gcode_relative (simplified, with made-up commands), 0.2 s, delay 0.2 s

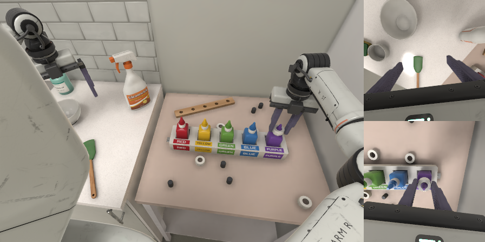R 560 -453 980, 0 0 -100, -16 -99 0, 40. L 537 261 1098, 0 0 -100, 64 -77 0, 128. Base. Camera 98 -192 1538, 64 12 -76, 12 -99 -6

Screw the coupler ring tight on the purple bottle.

T1 G91 G1 X0.0 Y0.0 Z0.0 A0.0 B0.0 C-11.4 S22.6
